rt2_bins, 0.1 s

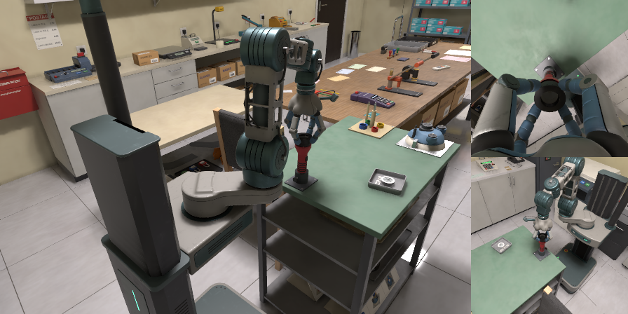R 464 -74 192, -1 0 -100, -100 1 1, 51, tips 0 -35 156, 36 0 157, 0 36 157, -35 0 157. Base. Camera -414 -586 690, 62 60 -49, 67 -74 -6

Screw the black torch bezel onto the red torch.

0 128 128 128 128 127 89 197 128 128 128 128 128 128 128 128 128 128 128 128 128 128 128
